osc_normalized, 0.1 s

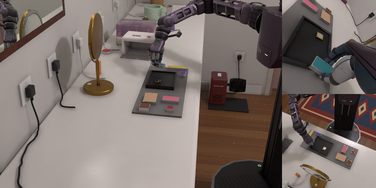R 505 -286 65, 0 0 -100, 63 78 0, 23, tips 13 22 105, 20 57 105, 5 58 105, -8 34 49, -18 33 45. Base. Camera 883 1332 735, -16 -88 -45, -98 17 1

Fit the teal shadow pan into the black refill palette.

[-0.001, 0.047, -0.014, 0.000, 0.004, 0.141, 0.80, 0.000, 0.000, 0.000, 0.000, 0.000, 0.000, 0.000, 0.000, 0.000, 0.000, 0.000, 0.000, 0.000, 0.000, 0.000, 0.000, 0.000, 0.000]
